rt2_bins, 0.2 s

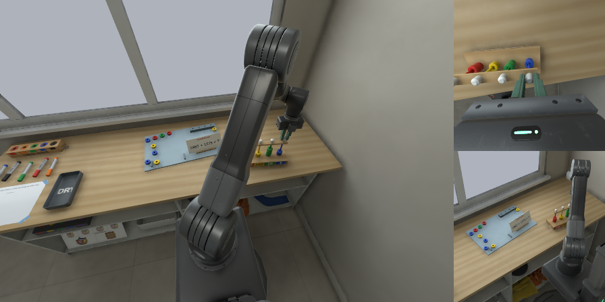R 451 -424 162, 0 -1 -100, -11 -99 1, 17. Base. Head -11 49. Camera -92 -18 764, 64 -13 -75, -20 -98 0

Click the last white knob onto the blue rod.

0 128 128 123 128 128 128 255 128 128 128 128 128
